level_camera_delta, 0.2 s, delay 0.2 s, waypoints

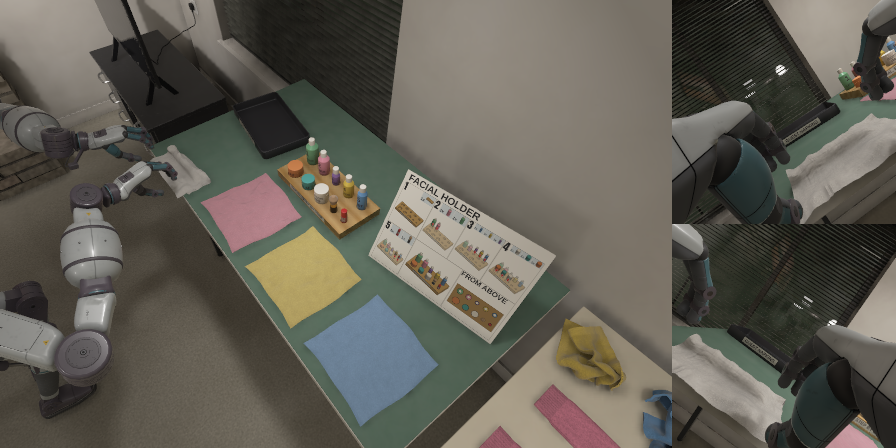R -584 986 922, 40 82 42, 55 -58 60, 48, tips 21 24 153, 30 92 154, 6 92 154. L -703 985 1081, 51 82 27, -73 58 -38, 48, tips 21 -24 153, 30 -92 155, 6 -93 154. Base. Camera 1054, -1 80 60, 100 1 0

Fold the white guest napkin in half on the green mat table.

R506548504500499501501t500499500i500500500 L506548504500500500501t500500500 B500500500
